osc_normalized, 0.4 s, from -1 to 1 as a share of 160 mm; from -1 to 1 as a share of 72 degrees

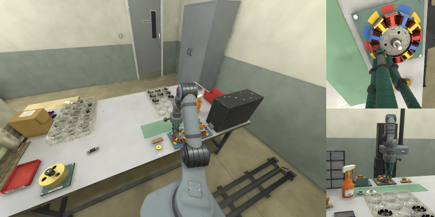R 544 -183 55, 1 -1 -100, -88 -47 0, 22. Base. Camera 19 137 821, 71 -28 -64, -37 -93 0

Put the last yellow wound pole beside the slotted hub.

[0.000, 0.000, 0.000, 0.000, 0.000, 0.000, 0.41, 0.000, 0.000, 0.000]
